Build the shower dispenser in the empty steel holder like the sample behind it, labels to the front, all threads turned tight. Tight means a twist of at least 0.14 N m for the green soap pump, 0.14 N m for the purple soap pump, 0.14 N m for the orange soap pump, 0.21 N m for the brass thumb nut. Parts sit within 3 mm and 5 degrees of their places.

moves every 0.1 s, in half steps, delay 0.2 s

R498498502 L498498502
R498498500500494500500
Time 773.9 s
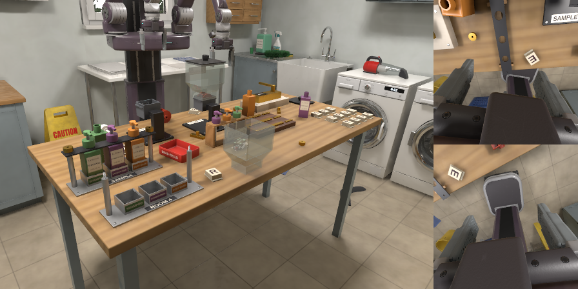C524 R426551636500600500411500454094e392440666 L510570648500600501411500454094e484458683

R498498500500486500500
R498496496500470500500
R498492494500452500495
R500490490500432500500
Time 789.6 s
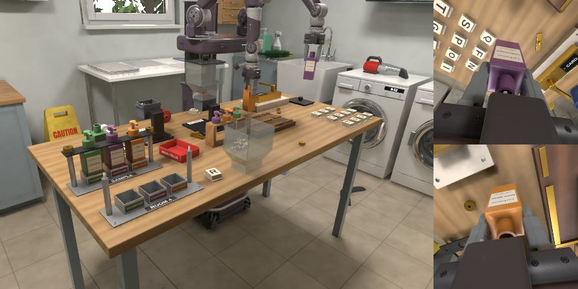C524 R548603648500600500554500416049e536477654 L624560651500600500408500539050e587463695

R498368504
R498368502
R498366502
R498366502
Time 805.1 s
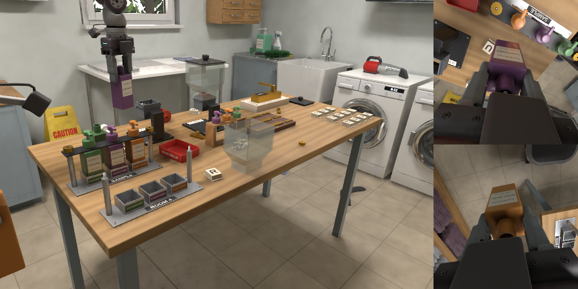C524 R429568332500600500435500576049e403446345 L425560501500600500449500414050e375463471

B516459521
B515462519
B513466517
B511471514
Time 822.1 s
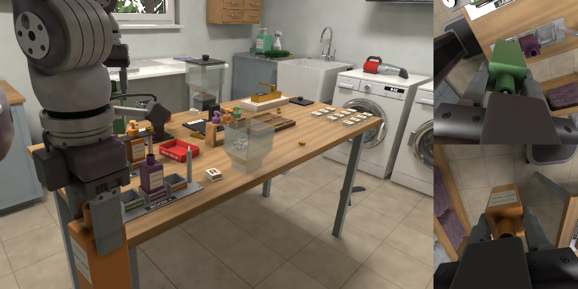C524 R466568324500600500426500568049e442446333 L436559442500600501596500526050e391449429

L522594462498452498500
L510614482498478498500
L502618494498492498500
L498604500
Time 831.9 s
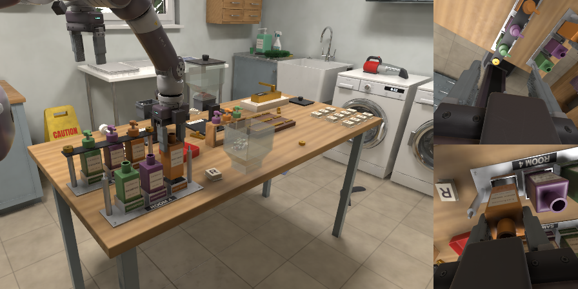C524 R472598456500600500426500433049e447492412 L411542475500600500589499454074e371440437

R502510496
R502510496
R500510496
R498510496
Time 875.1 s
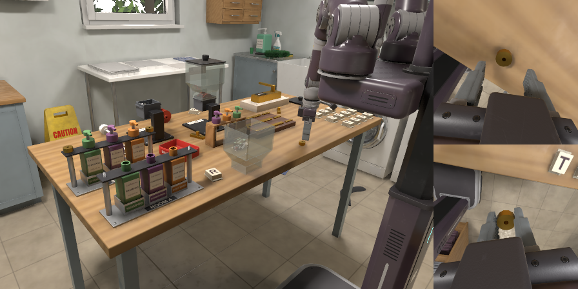C524 R662587579500600500545500589027e659462560 L598624550500600500531500595061e594503520

L492504496
L490506496
L490506496
L492506498
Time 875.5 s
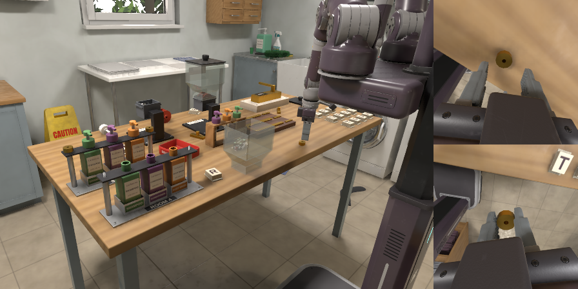C524 R662587579500600500545500590027e659462560 L598624550500600500531500595053e594504520

L492506498500500500487
L494506498
L496508498
L498510498
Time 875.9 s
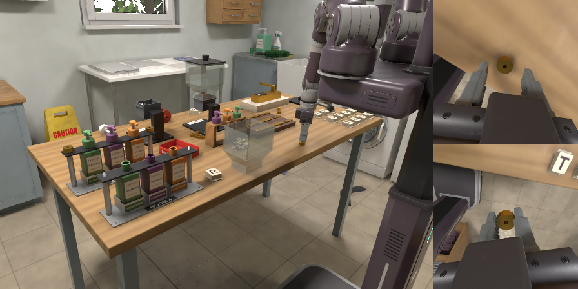C524 R662587579500600500545500590027e659462560 L596626550500600500531500595052e592505520

L500510496
L500510496
L500510498
L500510498
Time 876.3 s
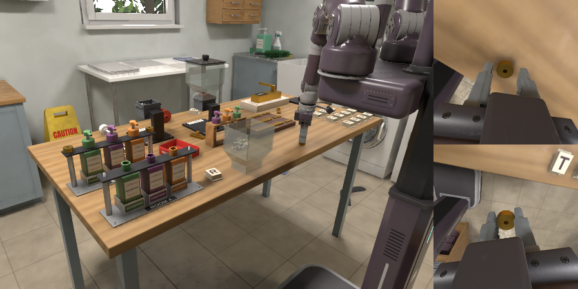C524 R662587579500600500545500590027e659462560 L595628550500600500531500595040e592508520

L500510498
L500510498
L500510498
L500508498
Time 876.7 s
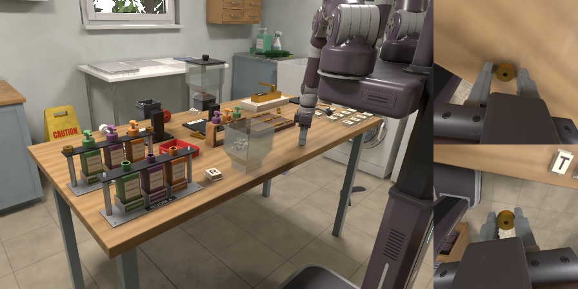C524 R662587579500600500545500590027e659462560 L595631550500600500531500595040e592510521

hold
hold
L500498496500500500480
hold
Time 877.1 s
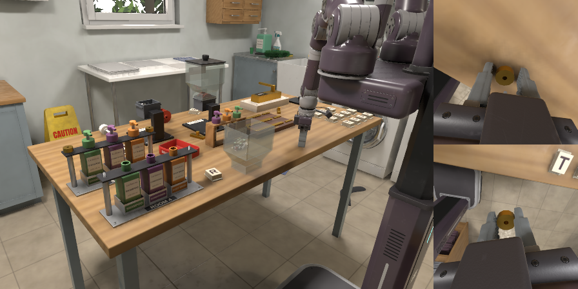C524 R662587579500600500545500590027e659462560 L595633550500600500531500595040e592512521

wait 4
L500498498500500500504
hold
L500488498
L500476498
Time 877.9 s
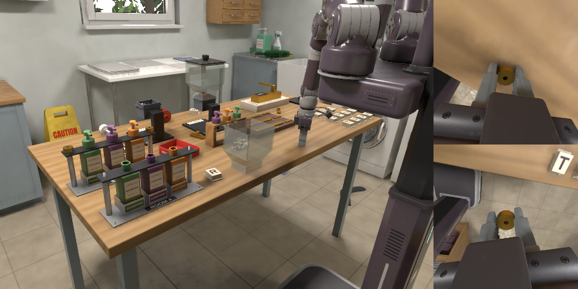C524 R662587579500600500545500590027e659462560 L595633550500600500531500595027e592512521

L500452498
L500428498
L500400498
L498382496
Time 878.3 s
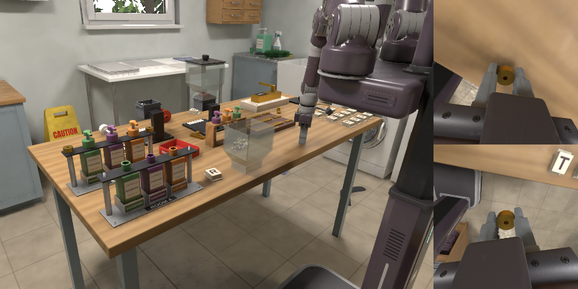C524 R662587579500600500545500590027e659462560 L595628550500600500531500595027e592507520

L498372496
L492374492498494500500
L460392480498468500500
L422418466498440500500
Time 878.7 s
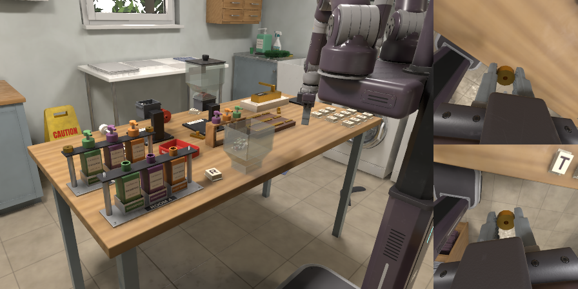C524 R662587579500600500545500590027e659462560 L595609550500600501531499595027e591487516

L394444455498418500500
L382466449498408500500
L380480447498404502500
L380484447498404502500
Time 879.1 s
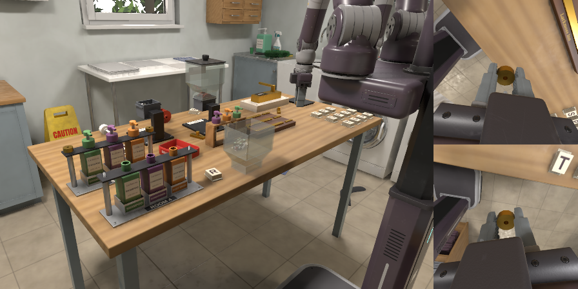C524 R662587579499600500545500590027e659462560 L582588545501600500494500600027e582470508

L378488447500404502500
L376490447500402502500
L376490447498402502500
L378490447498404502500
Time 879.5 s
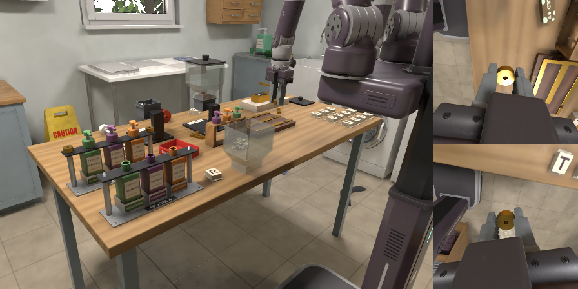C524 R662587579500600500545500590027e659462561 L557584534501600500433500574027e566465502

L380494447500406502500
L382498449500406502500
L396502455500418502500
L414506461498432502500
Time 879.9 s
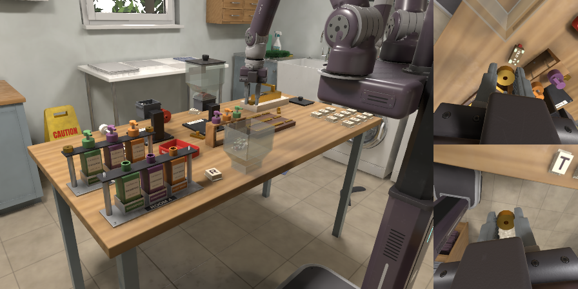C524 R661587579500600500545500590027e659462561 L532583524501600500401501514027e551465494

L442510472498454502500
L466514484500474502500
L486510492500488502500
hold
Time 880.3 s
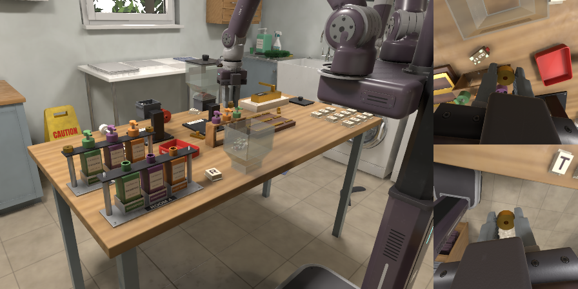C524 R661586579500600500545500590027e659462560 L514584516501600500406501466027e541468490

hold
hold
hold
hold
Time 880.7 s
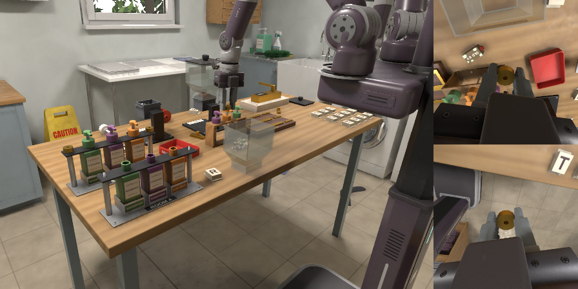C524 R661587579500600500545500590027e659462560 L513586515500600500408500461027e540469490

L498498496
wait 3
B500502501
B502508505
B505519511
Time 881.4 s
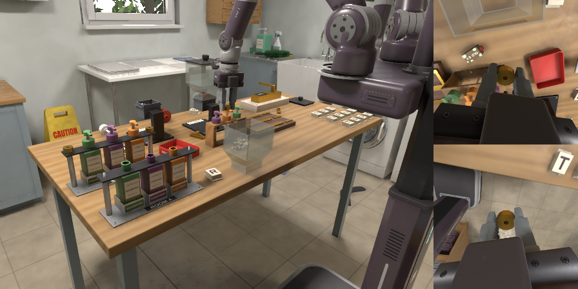C524 R661587579500600500545500590027e659462560 L512586515500600500408500461027e539469489

B508530517
B510540523
L492502494502500498500 B511549528
B513556532
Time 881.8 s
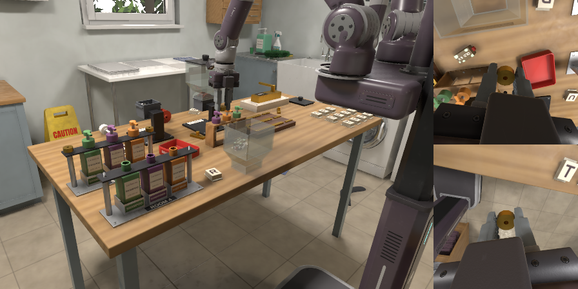C524 R653587577499600500542501591027e650462558 L506585509499600499409499459027e532469484

B514562536
B515565538
B515568539
B515569539
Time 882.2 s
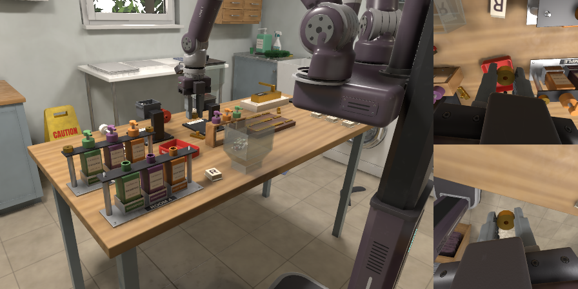C524 R622586567500600500534500594027e622462548 L481586486500600500413500451027e511469463

B515567539
B514563537
B513558534
B512551529
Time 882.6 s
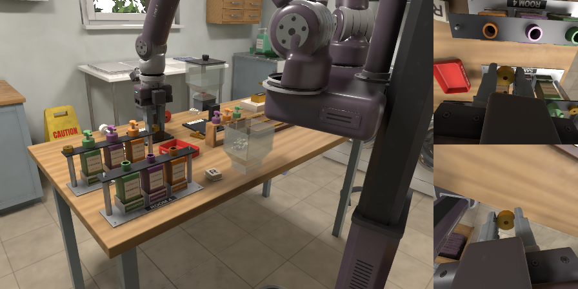C524 R585586550500600500523500597027e588462532 L455586454500600500419500441027e488469435

B510544525
B508535520
B506524514
B504513508
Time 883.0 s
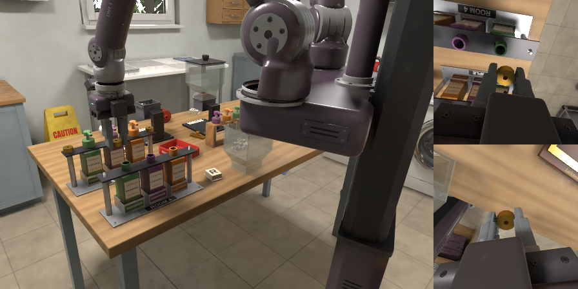C524 R561586536500600500515500599027e563462517 L439586430500600500424501435027e471469411

hold
hold
hold
hold
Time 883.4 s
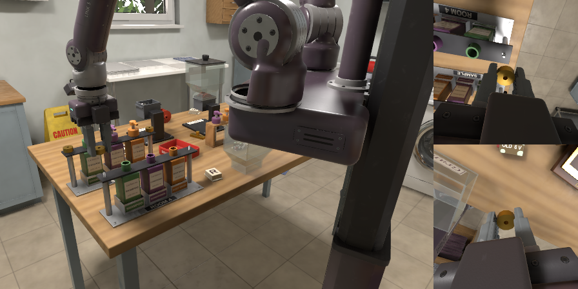C524 R550586529500600500511500599027e555462512 L432586418500600501426501432027e467469404

L498500494
hold
hold
hold
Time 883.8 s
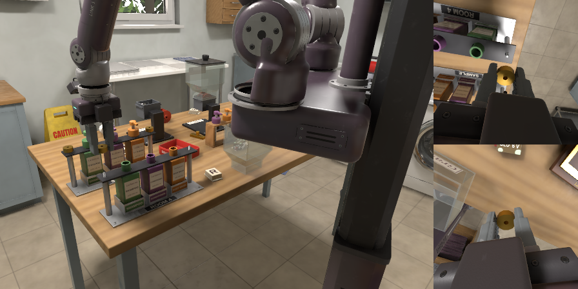C524 R551587530500600500511500599027e555462512 L433586420500600500426500432027e467469404

hold
R496498492500492500500 L504510498
R486496484500482500500 L504522496
R472496470500466500500 L502530496
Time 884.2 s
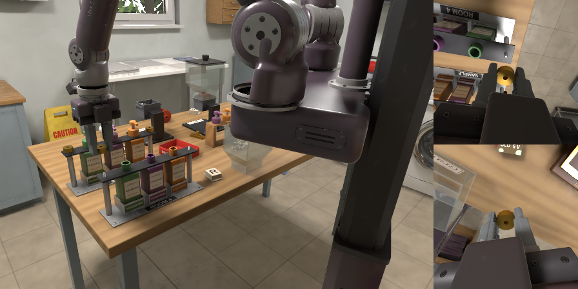C524 R551587530500600500511500599027e555462512 L433586419500600500426500432027e467469404

R458496456500450500500 L502528496
R444496442500430500500 L502516498
R434494432500418502500 L502504498
R428494424500410502500
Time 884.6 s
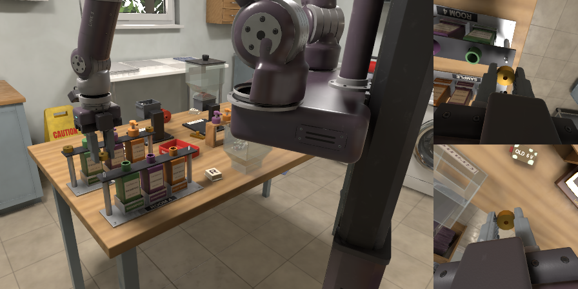C524 R545586525500600500488500599027e550461509 L433591419500600500426500432027e465473405

R424494422500406502500
R422494422500404502500
R422492422500404500500
R420492420498402500500
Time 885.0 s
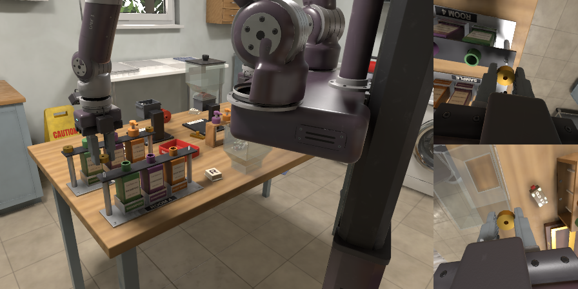C524 R531586510500600500432500574027e538460500 L433592419500600500426500432027e465473405

R420492422498404502500
R422494420498404502500
R422494420500404502500
R422498420500404502500
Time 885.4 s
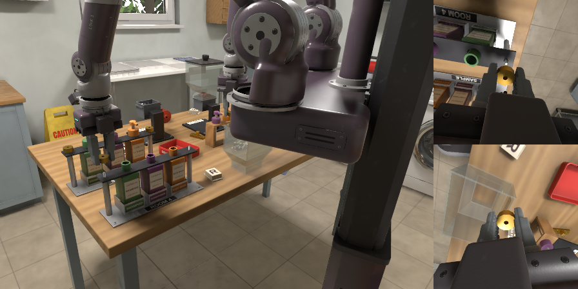C524 R514585495500600500401500514027e527459486 L433592419500600500426500432027e465473405

R422500422498404502500
R424506422498406500500
R428510426498410500500
R438520438498424502500
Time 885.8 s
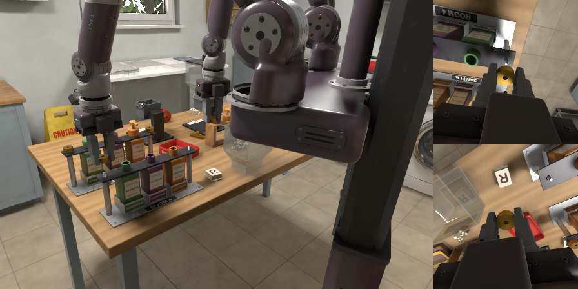C524 R498585479500600501415501447027e519461473 L433592419500600500426500432027e465473405

R452526452498440502500
R472528470498464502500
R486522486498482502500
R496512496
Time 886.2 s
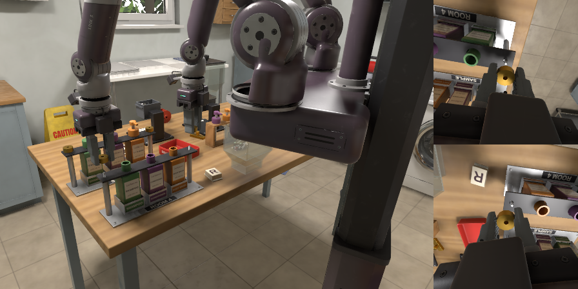C524 R485589467500600501455501411027e511467464 L433592419500600500426500432027e465473405

hold
hold
hold
hold
